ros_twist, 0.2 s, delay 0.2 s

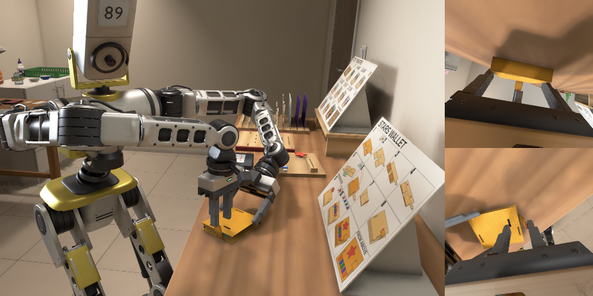R 441 72 61, 0 0 -100, 8 -100 0, 35. L 419 162 29, 7 -82 -57, 100 8 1, 99. Base. Camera 990 -481 505, -67 67 -32, 71 71 1

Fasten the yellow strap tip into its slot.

right_twist: {linear: {x: -0.001, y: 0.000, z: 0.007}, angular: {x: 0.00, y: 0.00, z: 0.00}}
right_gripper: {position: 0.001}
left_twist: {linear: {x: 0.000, y: 0.000, z: 0.000}, angular: {x: 0.00, y: 0.00, z: 0.00}}
left_gripper: {position: 0.094}
cmd_vel: {linear: {x: 0.000, y: 0.000}, angular: {z: 0.00}}
